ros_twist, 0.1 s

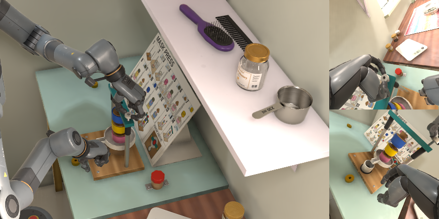R 359 -140 81, 0 0 -100, 91 42 0, 29, tips 16 24 123, 26 70 125, 6 69 124, -13 40 67. L 485 -112 246, -1 -1 -100, -77 64 0, 8, tips 17 -29 107, 25 -62 109, 6 -45 65, -13 -42 58. Base. Camera 139 -1202 1350, 29 67 -68, 94 -32 8

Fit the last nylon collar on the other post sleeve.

right_twist: {linear: {x: 0.000, y: 0.000, z: 0.000}, angular: {x: 0.00, y: 0.00, z: 0.00}}
right_gripper: {position: 0.029}
right_thumb: {thumb_x: 0.000, thumb_y: 0.000, thumb_z: 0.000}
right_index: {index_x: 0.000, index_y: 0.000, index_z: 0.000}
right_middle: {middle_x: 0.000, middle_y: 0.000, middle_z: 0.000}
right_ring: {ring_x: 0.000, ring_y: 0.000, ring_z: 0.000}
left_twist: {linear: {x: 0.000, y: -0.006, z: -0.010}, angular: {x: 0.00, y: 0.00, z: 0.00}}
left_gripper: {position: 0.004}
left_thumb: {thumb_x: 0.000, thumb_y: 0.000, thumb_z: 0.000}
left_index: {index_x: 0.000, index_y: 0.000, index_z: 0.000}
left_middle: {middle_x: 0.000, middle_y: 0.000, middle_z: 0.000}
left_ring: {ring_x: 0.000, ring_y: 0.000, ring_z: 0.000}
cmd_vel: {linear: {x: 0.000, y: 0.000}, angular: {z: 0.00}}
